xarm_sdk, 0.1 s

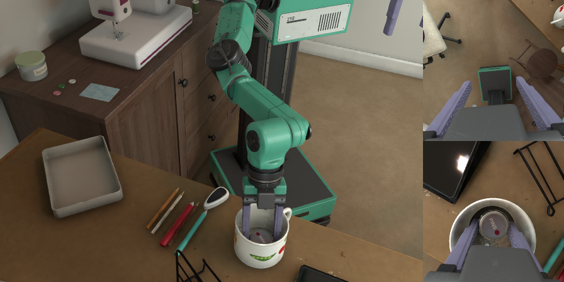R 638 -391 45, 29 -11 -95, -34 -94 0, 50. L 476 -17 386, 0 0 -100, 0 -100 0, 80. Camera 1092 -668 774, -70 26 -66, 34 94 0
right.set_servo_cartesian([637.9, -390.6, 45.1, 180.0, -17.9, -20.1])
right.set_gripper_position(528)
left.set_servo_cartesian([476.3, -17.2, 386.4, -179.8, 0.2, 0.0])
left.set_gripper_position(850)

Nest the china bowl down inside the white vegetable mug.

right.set_servo_cartesian([637.7, -390.9, 29.6, 179.9, -18.1, -20.1])
right.set_gripper_position(421)
left.set_servo_cartesian([475.8, -16.6, 386.6, -179.9, 0.1, 0.0])
